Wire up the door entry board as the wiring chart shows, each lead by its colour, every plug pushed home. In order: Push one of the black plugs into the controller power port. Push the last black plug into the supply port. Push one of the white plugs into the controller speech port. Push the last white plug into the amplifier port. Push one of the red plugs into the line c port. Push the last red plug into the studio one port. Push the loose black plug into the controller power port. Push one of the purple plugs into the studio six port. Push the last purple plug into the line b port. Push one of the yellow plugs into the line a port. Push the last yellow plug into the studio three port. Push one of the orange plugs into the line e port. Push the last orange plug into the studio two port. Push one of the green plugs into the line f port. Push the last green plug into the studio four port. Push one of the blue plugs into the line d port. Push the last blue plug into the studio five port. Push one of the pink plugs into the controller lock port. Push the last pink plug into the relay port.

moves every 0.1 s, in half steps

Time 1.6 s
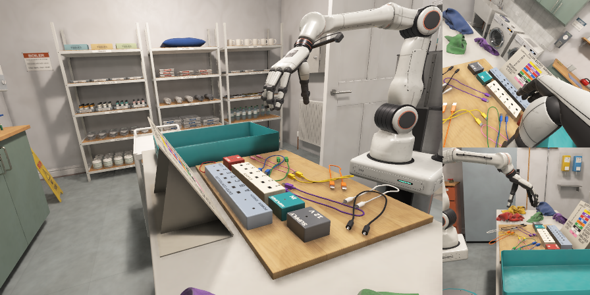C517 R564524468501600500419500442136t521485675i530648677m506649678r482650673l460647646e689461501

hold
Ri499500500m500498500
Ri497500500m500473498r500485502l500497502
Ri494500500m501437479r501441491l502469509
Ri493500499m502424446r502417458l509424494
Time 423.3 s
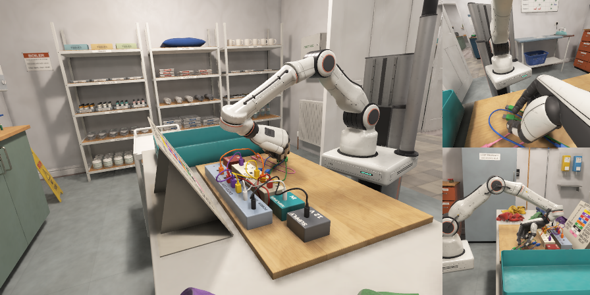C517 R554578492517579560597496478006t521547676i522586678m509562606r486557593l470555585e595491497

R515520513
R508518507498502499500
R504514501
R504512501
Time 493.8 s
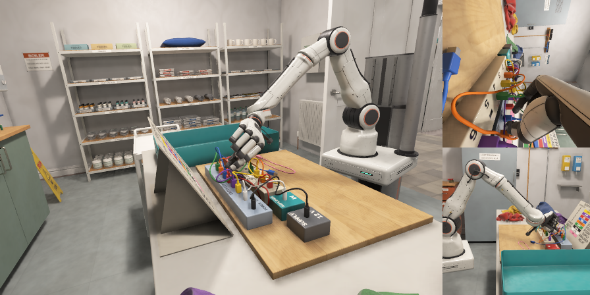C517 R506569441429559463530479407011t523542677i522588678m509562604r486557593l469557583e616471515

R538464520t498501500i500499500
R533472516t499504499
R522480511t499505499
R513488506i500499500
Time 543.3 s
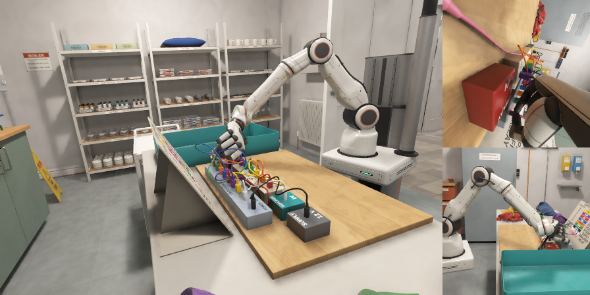C517 R488574465421545458547500412000t522556656i526580659m509564588r485561579l468559572e603479523

hold
Rt505522487i505478486m500499502r500500501l500500502
Rt504510493i503489492m500498507r500499502l501499502
Rt502497499i500502497m499497511r500498507l501497507
Rt501492500i499506498m499499508r500497508l502497510
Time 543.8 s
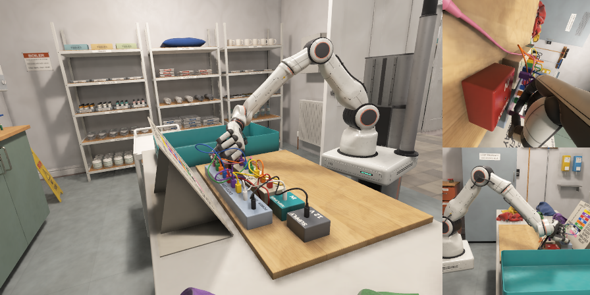C517 R488574465421545458547500412000t524554655i526581656m509561598r486559585l469557577e603478523

Rt501491500i499507499m500500504
Ri499506500m500500503r500500503l501499505
R502500499499500502500t500498499i499504500m500500503r500500503
Rt500501500m500500503r500500503l500500502
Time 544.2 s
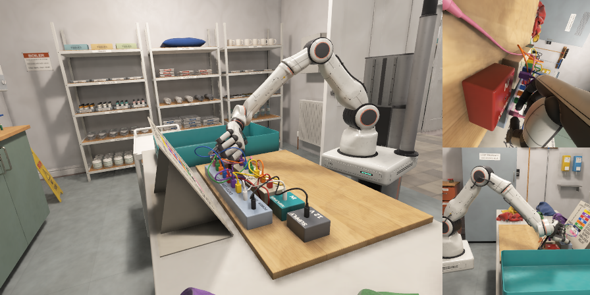C517 R488574465421545458547500412007t525546654i525588656m509561602r486558590l470555584e603478523

R508496502m500500503r500500503
R519488508i500500501m500500503r500500502
R531480516r500499502
R542474521i500499500
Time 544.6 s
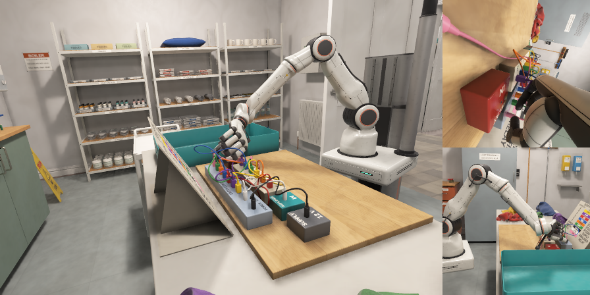C517 R492572467420544459546500411006t525547655i525588657m509561605r486557593l469555585e606476524

R545470522i500498500
R544470522
R536476519
R527482515
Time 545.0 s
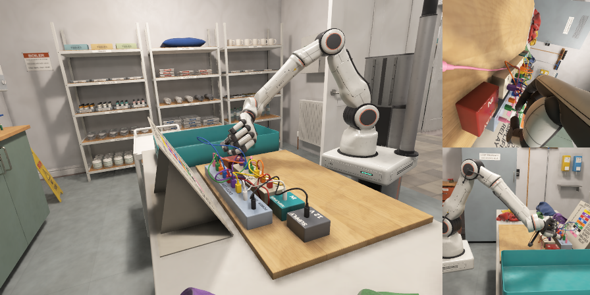C517 R500567471420544459546501411005t525547655i525587657m509561605r486557594l469555585e616471525

R517488507
hold
hold
hold
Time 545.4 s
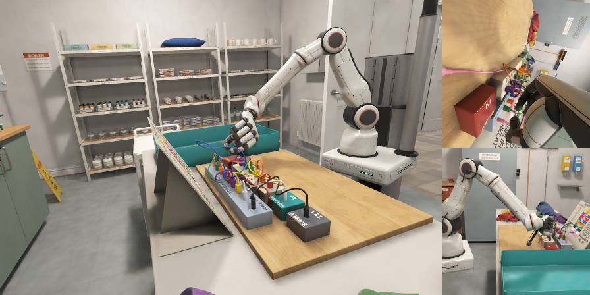C517 R502565472420544459546501411005t525547655i525587657m509561605r486557594l469555585e618470526

hold
hold
hold
hold
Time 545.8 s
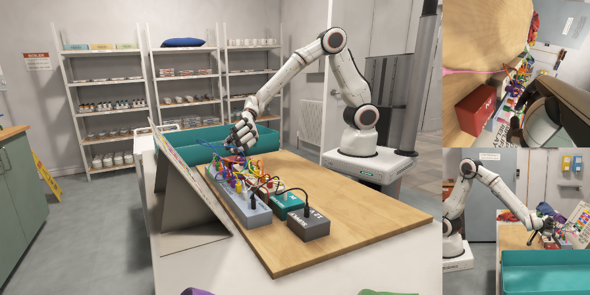C517 R502565472420544459546501411005t525547655i525587657m509561605r486557594l469555585e618470526

hold
hold
hold
R502494501
R502482501e500484500
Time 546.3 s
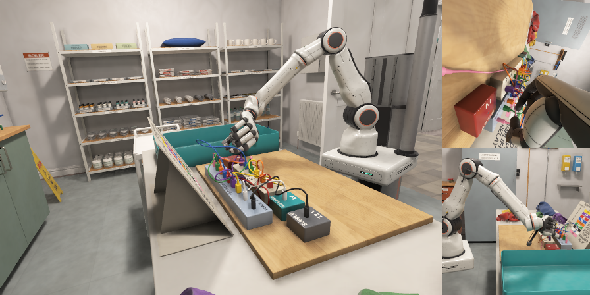C517 R502565472420544459546501411005t525547655i525587657m509561605r486557594l469555585e618470526

R502466501e500466500
R502454501e502456501
R502450501e504456499
R502450501e504456499
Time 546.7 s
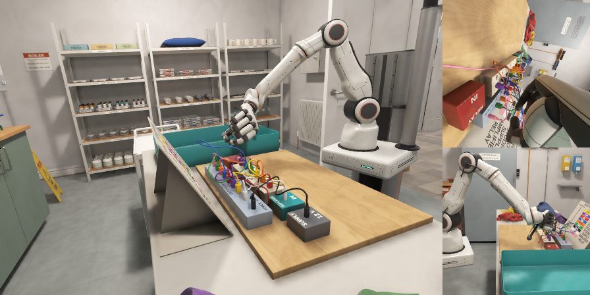C517 R502556472420544459546501411005t525547655i525587657m509561605r486557594l469555585e619461526

R502458501e500460500
R500470500e494464500
R500486500e492478500
hold
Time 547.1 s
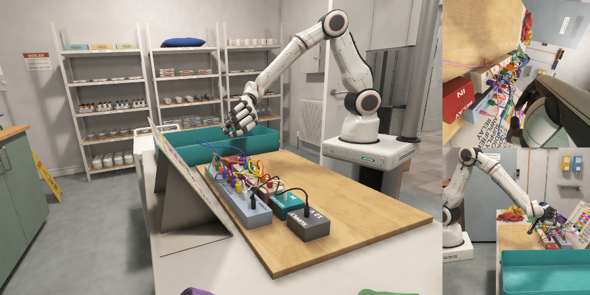C517 R502549472420544459546501411005t525547655i525587657m509561605r486557594l469555585e618454526

hold
hold
hold
R503494503502494499500
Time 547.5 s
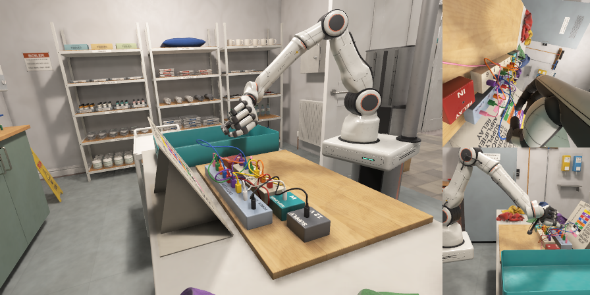C517 R502549472420544459546501411005t525547655i525587657m509561605r486557594l469555585e618454526

R506492506507486496500
R509492511511480491500
R510494516514476488500
R511496520519474485500
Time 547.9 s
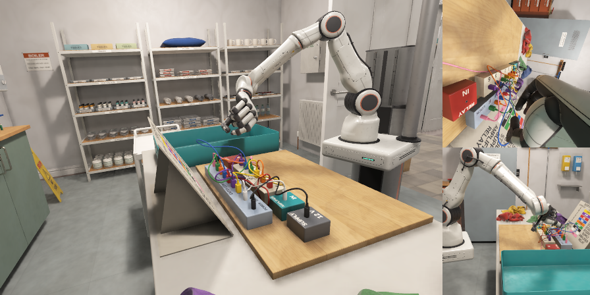C517 R504548474429551452559505419005t525547655i525587657m509561605r486557594l469555585e615455526

R513498525527472481500
R515498527530470478500
R516502528532472476500
R516504528536474478500
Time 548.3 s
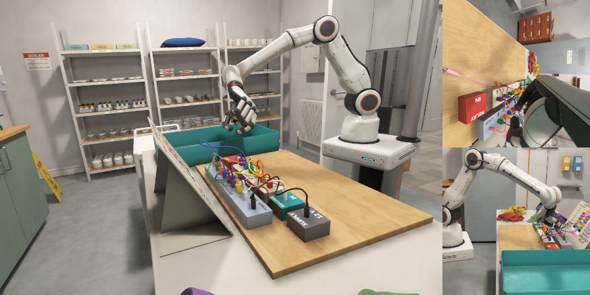C517 R509550481451573453577511438005t525547655i525587657m509561605r486557594l469555585e610458526

R516506528539474476500
R516510528541476475500
R517514526541478475500
R518516524543480476500
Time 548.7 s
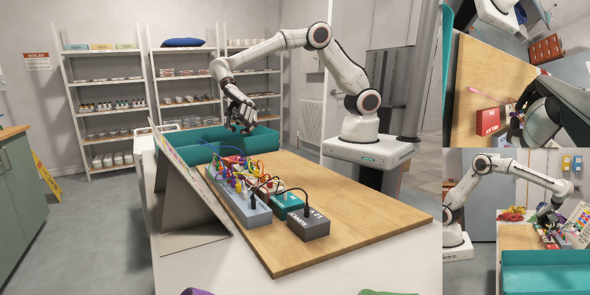C517 R514553488473592470589512457005t525547655i525587657m509561605r486557594l469555585e601464523

R518520524545482476500
R516524522545484476500
R516528522545484476500
R517530520547486477500
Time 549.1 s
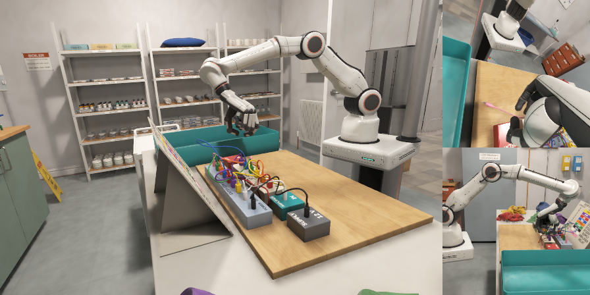C517 R518559495491600499596508472005t525547655i525587657m509561605r486557594l469555585e592473516

R518532518547488477500
R516536515546490479500
R514540515543492482500
R513546512536494484500
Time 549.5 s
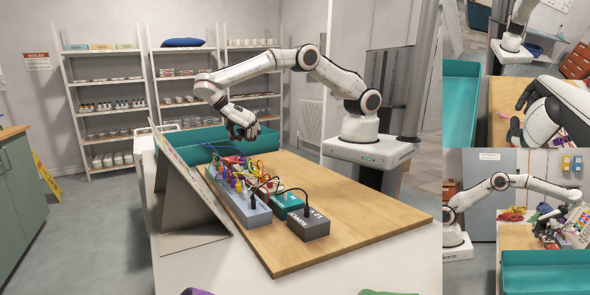C517 R522567500505595531598501481005t525547655i525587657m509561605r486557594l469555585e584485507

R511550512531496487500
R508550509522498490500
R506546506513500491500
R505536506508500494500
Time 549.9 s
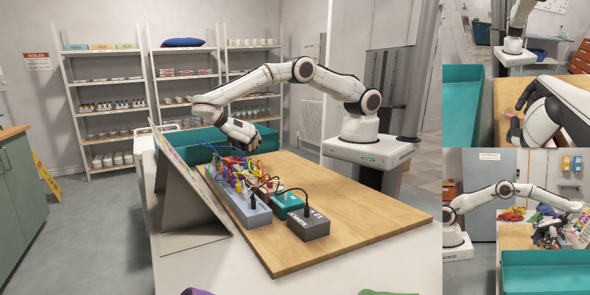C517 R523577503512589544598496481005t525547655i525587657m509561605r486557594l469555585e579496503

R503524503
R504510501501500498500
hold
hold
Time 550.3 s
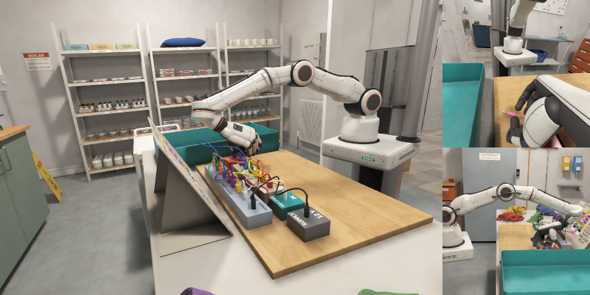C517 R524580503513588545598495481005t525547655i525587657m509561605r486557594l469555585e578499502

hold
R507504504
R512512508
R518518510
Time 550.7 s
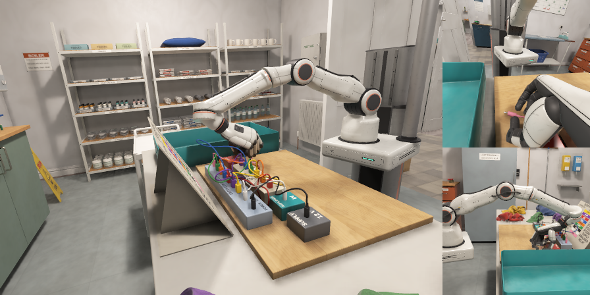C517 R525582504513588545598495481005t525547655i525587657m509561605r486557594l469555585e578498503

R522522509
R519524508499500502500
R513522504
R508520502
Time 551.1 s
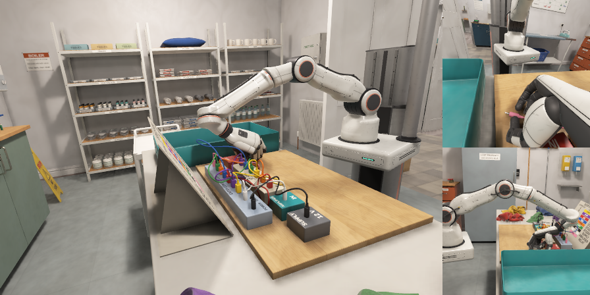C517 R528587505512588545598496481005t525547655i525587657m509561605r486557594l469555585e579495503

R504518501
R504514501
R502508501
Rt499503500i501494499
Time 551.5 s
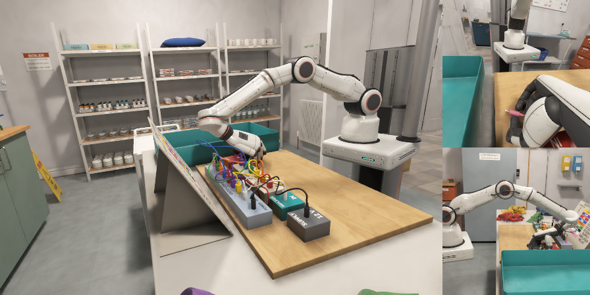C517 R528589505512588545598496481005t525548654i525587657m509561605r486557594l469555585e579496503

hold
hold
R506506502501500498500t498503500i500495500
Rt499503501i500501501
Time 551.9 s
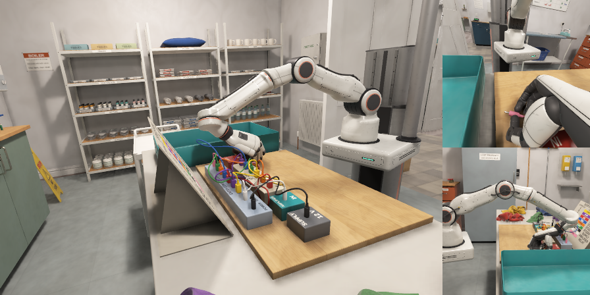C517 R528589505512588545598497481000t526549654i526581656m509561605r486557594l469555585e579496503

R506506502i500502500
Rt499504501
hold
Rt499504500
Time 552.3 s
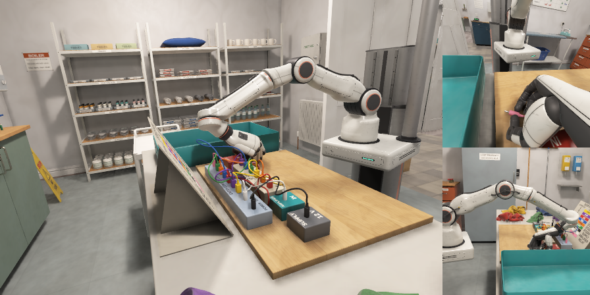C517 R528589505511588545598497482000t526550655i526583656m509562605r486557594l469555585e579496503

Rt499505500
Rt498505500
hold
Rt498504500
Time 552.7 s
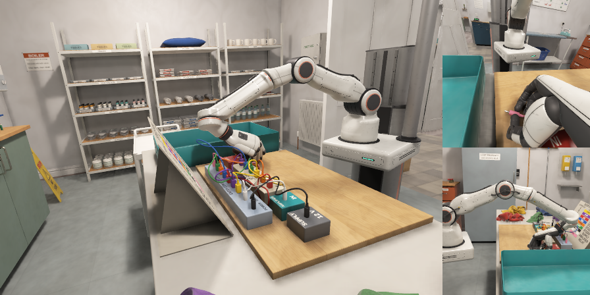C517 R528589505511588545598497482000t526552655i526583656m509562605r486557594l469555585e579496503

hold
hold
Rt499503498i500496498r500500499l501500499
Rt500512494i502488494m500500496r500501496l501501497
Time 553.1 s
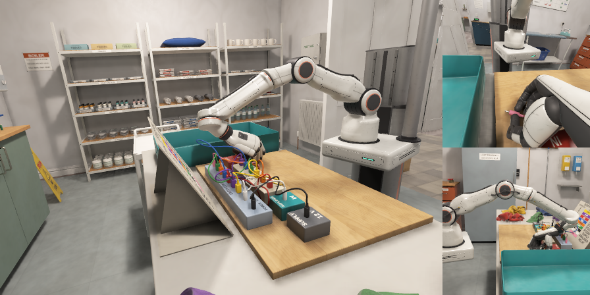C517 R528589505512588545598497481000t526553654i526581656m509561605r486557593l470556584e579496503

Rt501520489i503481489m500500495r500500496l501501496
R506500502t502521490i504482490m500500495r500500496l501501496
R506490502t501521489m500500495r500500496l501501496
R504480501t502522489i498481489m500500496r500501496
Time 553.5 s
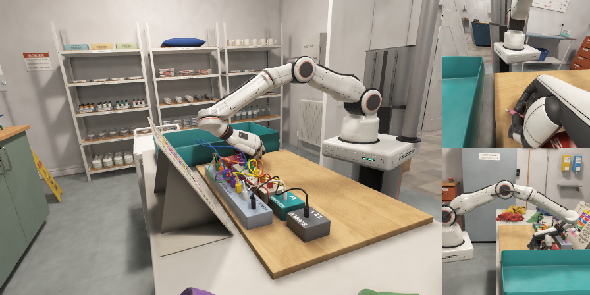C517 R529588506512588545598496481000t524555654i526580656m509562597r486557587l470557579e579496503

R502470501t504519490i504482490m500500496r500501496l500501497
R502468501t504515492i503486492m500500496r500501496l500500497
R502474501t503510494i502491495m500500496r500501496l500501497
R502484501t502509495i501493496m500500496r500501496l500501497
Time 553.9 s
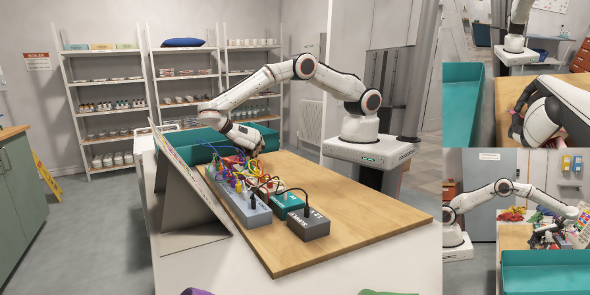C517 R528582505512589545598496481000t525555654i527579655m509562592r486559582l470558575e580493504

Rm500501496r499501497l500501497
Rt502509495r499502498
Rm500502498
Rr500502499
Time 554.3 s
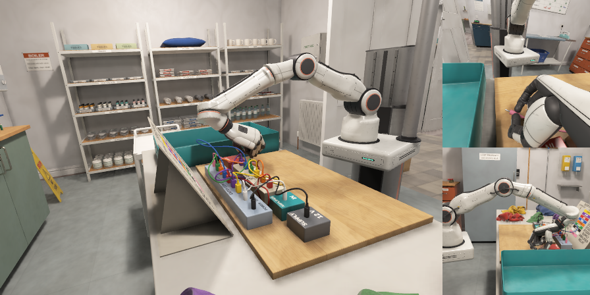C517 R528582505512588545598496481000t524555654i526580655m509563589r486560580l469559573e580493504

R502492501
R502478501498500501500
R500466500491502503500
R498462501484504505500
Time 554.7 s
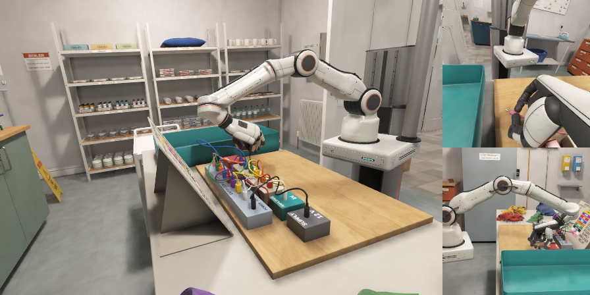C517 R528577505511591541598497481000t525555654i526580655m509564588r486561579l469559572e582490505

R496462501476506509500t503511494i502490495m500500501
R494466500469508513500t503509496i502492497
R492470498461510517500t503510495i502491496
R491474495458512521500t503513493i502489494
